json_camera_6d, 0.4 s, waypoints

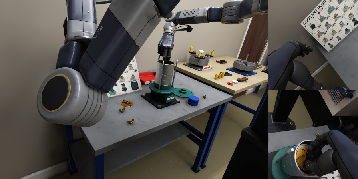R 175 -155 934, -9 90 43, -27 40 -88, 24, tips 16 28 124, 24 67 126, 5 67 125, -10 43 56, -22 42 50. L -177 -130 593, -8 90 44, 41 43 -81, 96, tips 15 12 123, 21 -106 124, 4 -106 125, -13 -107 122, -28 -104 102. Base. Camera 491, 8 -90 -43
{"right": {"position": [0.175, -0.155, 0.934], "rotation": [0.959, 0.195, -0.208, -0.271, 0.398, -0.876], "gripper": 0.024, "thumb": [0.016, 0.028, 0.124], "index": [0.024, 0.067, 0.126], "middle": [0.005, 0.067, 0.125], "ring": [-0.010, 0.043, 0.056], "little": [-0.022, 0.042, 0.050]}, "left": {"position": [-0.177, -0.130, 0.593], "rotation": [0.909, -0.113, 0.400, 0.408, 0.430, -0.805], "gripper": 0.096, "thumb": [0.015, 0.012, 0.123], "index": [0.021, -0.106, 0.124], "middle": [0.004, -0.106, 0.125], "ring": [-0.013, -0.107, 0.122], "little": [-0.028, -0.104, 0.102]}, "base": [0.000, 0.000, 0.000]}

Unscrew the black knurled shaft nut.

{"right": {"position": [0.178, -0.155, 0.934], "rotation": [0.407, 0.426, -0.808, -0.909, 0.108, -0.402], "gripper": 0.029, "thumb": [0.015, 0.025, 0.124], "index": [0.024, 0.069, 0.126], "middle": [0.006, 0.068, 0.125], "ring": [-0.010, 0.041, 0.062], "little": [-0.022, 0.041, 0.055]}, "left": {"position": [-0.175, -0.131, 0.593], "rotation": [0.909, -0.112, 0.401, 0.408, 0.432, -0.804], "gripper": 0.096, "thumb": [0.015, 0.012, 0.123], "index": [0.021, -0.106, 0.124], "middle": [0.004, -0.106, 0.125], "ring": [-0.013, -0.107, 0.122], "little": [-0.028, -0.104, 0.102]}, "base": [0.000, 0.000, 0.000]}
